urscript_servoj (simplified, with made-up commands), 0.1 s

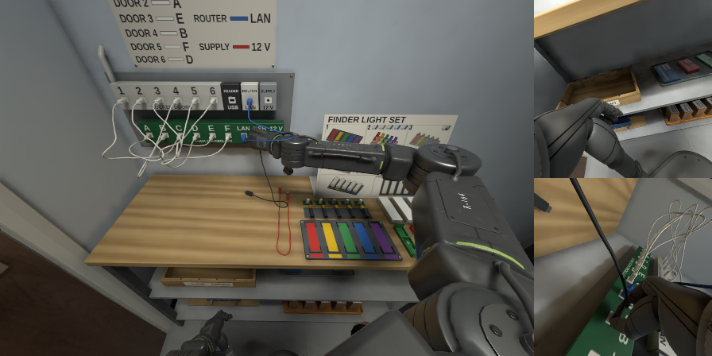R joints 89 60 -94 109 9 -37 1, 654 -243 1034, 89 -41 -21, 42 91 0, 4, tips 15 28 104, 14 51 105, 5 38 52, -9 36 47, -18 35 43. L joints -29 3 -26 126 0 -68 23, 263 17 662, -23 -32 -92, -97 13 20, 81, tips 13 10 103, 18 -89 104, 3 -90 105, -11 -90 102, -24 -88 86. Torso joints 646. Base. Head -24 40. Camera 126 -34 1327, 70 -31 -64, -41 -91 0
right: servoj([1.5607, 1.0444, -1.6337, 1.9019, 0.1639, -0.6373, 0.0111])
right: rq_move(243)
right: set_thumb([0.015, 0.028, 0.104])
right: set_index([0.014, 0.051, 0.105])
right: set_middle([0.005, 0.038, 0.052])
right: set_ring([-0.009, 0.036, 0.047])
right: set_little([-0.018, 0.035, 0.043])
left: servoj([-0.5055, 0.0591, -0.4498, 2.2020, -0.0015, -1.1949, 0.3964])
left: rq_move(0)
left: set_thumb([0.013, 0.010, 0.103])
left: set_index([0.018, -0.089, 0.104])
left: set_middle([0.003, -0.090, 0.105])
left: set_ring([-0.011, -0.090, 0.102])
left: set_little([-0.024, -0.088, 0.086])
set_torso([0.646])
set_base([0.000, 0.000, 0.0000])
set_head([-0.4203, 0.6985])

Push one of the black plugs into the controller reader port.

right: servoj([1.5552, 1.0346, -1.6342, 1.8565, 0.1619, -0.6057, 0.0094])
right: rq_move(255)
right: set_thumb([0.017, 0.059, 0.089])
right: set_index([0.020, 0.019, 0.087])
left: servoj([-0.5005, 0.0566, -0.4497, 2.1977, -0.0013, -1.1984, 0.3965])
set_base([0.000, 0.000, -0.0002])
set_head([-0.4190, 0.6989])
